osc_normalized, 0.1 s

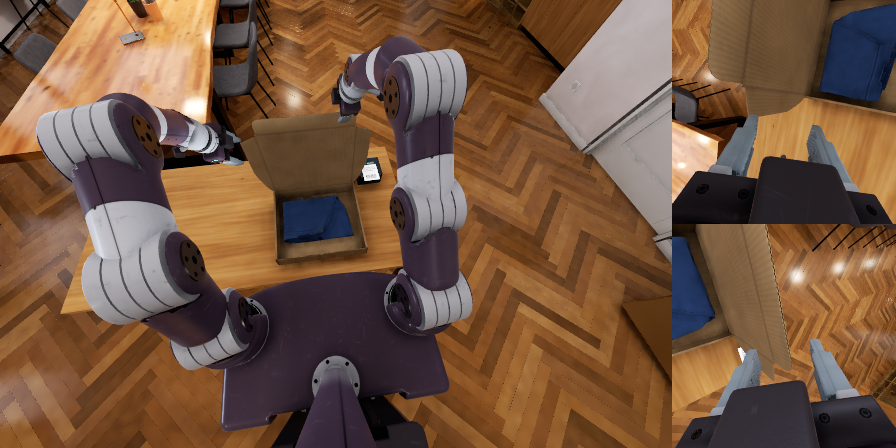R 661 -122 508, 56 9 -82, 82 0 57, 60. L 582 222 453, 48 -26 -84, -87 0 -50, 60. Base. Camera 6 -8 1010, 45 -7 -89, -14 -99 0

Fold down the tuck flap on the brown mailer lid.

[0.034, 0.000, -0.041, 0.000, 0.000, 0.000, -0.27, 0.000, 0.000, 0.000, 0.000, 0.000, 0.000, -0.28, 0.000, 0.000, 0.000]
